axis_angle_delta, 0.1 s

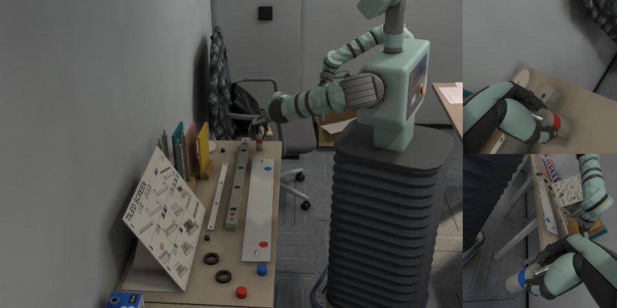R 366 -284 133, 0 0 -100, 17 98 0, 21, tips 13 22 104, 18 56 105, 3 56 105. L 538 -27 64, 0 0 -100, -98 -17 0, 25, tips 13 -19 105, 18 -57 106, 4 -57 105. Base. Camera -445 1773 1146, 46 -74 -49, -86 -51 -4

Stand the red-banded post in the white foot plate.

right position: 0.0 0.0 0.0; gripper: 0.7; thumb: 0.2 1.9 -0.6; index: -0.1 -1.4 -0.5; middle: 0.0 -0.6 -0.2
left position: 0.0 0.0 0.0; gripper: 0.9; thumb: 0.0 -0.3 0.0; index: 0.0 0.3 0.0; middle: 0.0 0.4 0.0
base: 0.0 0.0 0.0
